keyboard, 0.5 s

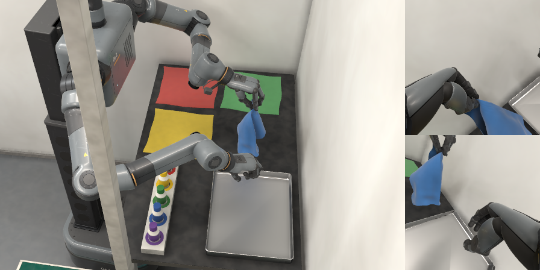R 170 1285 1004, 17 98 7, 93 -18 33, 30, tips 17 24 124, 26 70 125, 6 70 125, -13 41 66. L 210 1199 1241, 41 91 -10, -88 42 20, 0, tips 15 -36 124, 24 -50 125, 6 -50 124, -14 -42 56. Base. Camera 1492, 2 74 68, 100 -2 0

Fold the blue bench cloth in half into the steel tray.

R> x1 L> r1
